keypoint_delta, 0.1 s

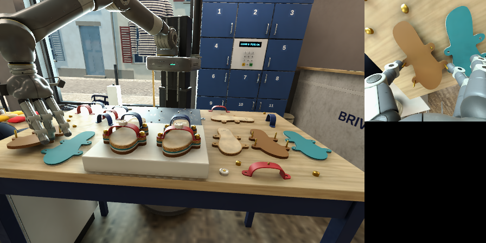R -464 234 513, 0 100 0, 84 0 -54, 111, tips 0 -69 176, 30 111 167, 0 66 179, -30 111 167. Base. Camera 284, 1 36 93, 100 -3 0

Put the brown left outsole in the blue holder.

R515475512513500491487500508t500503500i500500500m500497500r500500500 B500500500
